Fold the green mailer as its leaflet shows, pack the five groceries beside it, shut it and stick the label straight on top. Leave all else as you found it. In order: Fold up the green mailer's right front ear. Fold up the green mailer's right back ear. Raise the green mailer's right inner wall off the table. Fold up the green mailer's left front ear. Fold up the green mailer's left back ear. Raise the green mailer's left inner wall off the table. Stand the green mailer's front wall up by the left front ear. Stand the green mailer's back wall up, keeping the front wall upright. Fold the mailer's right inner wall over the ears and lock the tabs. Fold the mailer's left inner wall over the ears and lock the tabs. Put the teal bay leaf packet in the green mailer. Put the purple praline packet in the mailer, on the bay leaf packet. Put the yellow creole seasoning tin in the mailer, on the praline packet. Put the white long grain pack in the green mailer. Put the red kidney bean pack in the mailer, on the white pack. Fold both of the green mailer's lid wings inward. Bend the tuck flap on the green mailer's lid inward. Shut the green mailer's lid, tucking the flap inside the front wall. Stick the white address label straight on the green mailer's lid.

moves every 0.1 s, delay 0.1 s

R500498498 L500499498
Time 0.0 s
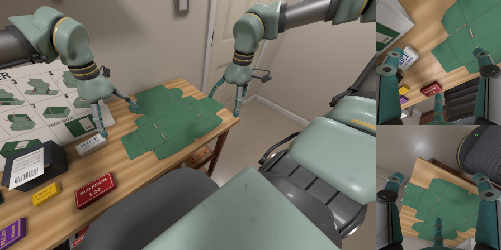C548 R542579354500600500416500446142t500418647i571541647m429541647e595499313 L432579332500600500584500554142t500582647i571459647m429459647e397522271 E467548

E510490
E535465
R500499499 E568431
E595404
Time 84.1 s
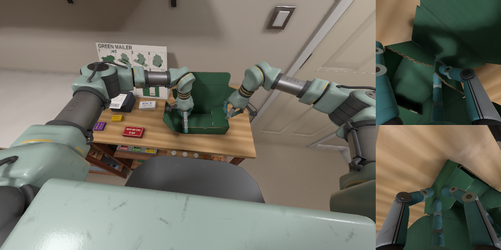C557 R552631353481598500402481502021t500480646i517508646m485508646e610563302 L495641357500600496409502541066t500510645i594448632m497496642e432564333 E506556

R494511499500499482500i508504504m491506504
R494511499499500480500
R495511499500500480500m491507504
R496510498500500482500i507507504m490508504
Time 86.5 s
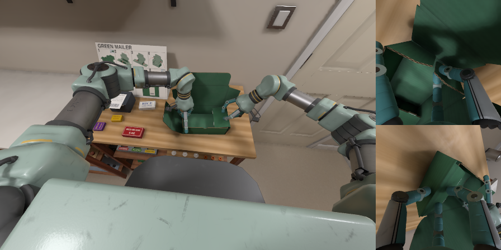C557 R550632352440580501420440501037t500473646i523514647m478513647e618576290 L495641356500600495409502541066t500510645i594447631m498496641e432564332 E506556

R495497499500500504500t500502500
R495499499500501496500
R494500499500500487500
R494502499500500481500t500503499
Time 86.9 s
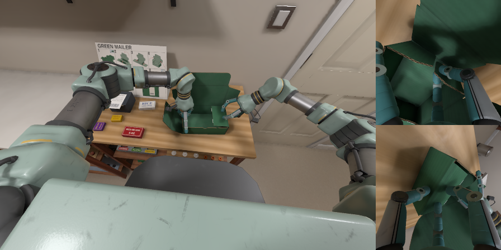C557 R548631352434575501425434501037t500472647i523513647m477512647e618578288 L495641356500600495409502541066t500510645i594448631m498496641e432564332 E506556

R494503499500500477500t500503499
R493503499500500476500m500499499
R493503500499500475500
R494504500499500477500
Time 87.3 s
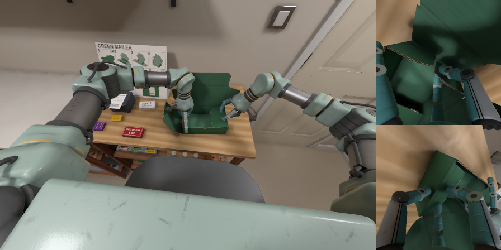C557 R547633352454589501411454501035t500475646i523513647m477512647e615572294 L495641356500600495409502541066t500510645i594447631m498496641e432564332 E506556

R495506499499500480500
R496508499500500484500m500500501
R497509499500500487500m499500501
R497511499500500487500
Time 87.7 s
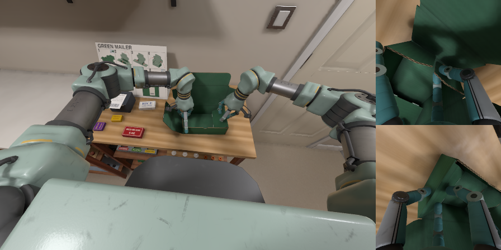C557 R546635352477597500403477502035t500475646i523513647m478512646e608566302 L495641356500600495409502541066t500510645i594447631m498496641e432564332 E506556

R497516499499500484500
R496519499499500483500t500500501
R497514499500500488500
hold
